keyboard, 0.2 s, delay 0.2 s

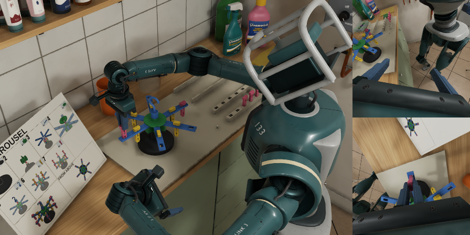R -184 911 1083, 2 100 -1, -66 2 75, 11. L -27 906 782, 53 59 61, 48 38 -79, 110. Base. Camera 1091, 0 63 78, 100 0 0

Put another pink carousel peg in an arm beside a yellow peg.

R> x11
